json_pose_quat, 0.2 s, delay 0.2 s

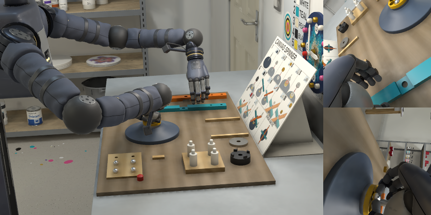R 440 -63 913, 36 65 -67, -87 49 1, 4, tips 18 33 106, 18 59 108, 7 45 64, -10 42 57, -22 42 52. L 608 141 907, 4 0 -100, 4 100 0, 40, tips 15 -19 124, 21 -74 126, 4 -74 125, -12 -75 122, -27 -77 109. Base. Camera 409 -1687 1569, 4 93 -35, 100 -6 -4
{"right": {"position": [0.440, -0.063, 0.913], "rotation": [0.347, -0.462, 0.790, 0.207], "gripper": 0.004, "thumb": [0.018, 0.033, 0.106], "index": [0.018, 0.059, 0.108], "middle": [0.007, 0.045, 0.064], "ring": [-0.010, 0.042, 0.057], "little": [-0.022, 0.042, 0.052]}, "left": {"position": [0.608, 0.141, 0.907], "rotation": [0.021, 0.022, 1.000, 0.002], "gripper": 0.040, "thumb": [0.015, -0.019, 0.124], "index": [0.021, -0.074, 0.126], "middle": [0.004, -0.074, 0.125], "ring": [-0.012, -0.075, 0.122], "little": [-0.027, -0.077, 0.109]}, "base": [0.000, 0.000, 0.000]}

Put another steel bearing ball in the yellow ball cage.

{"right": {"position": [0.440, -0.063, 0.912], "rotation": [0.346, -0.462, 0.790, 0.206], "gripper": 0.009, "thumb": [0.018, 0.028, 0.106], "index": [0.018, 0.063, 0.107]}, "left": {"index": [0.021, -0.075, 0.126], "middle": [0.004, -0.075, 0.125]}}
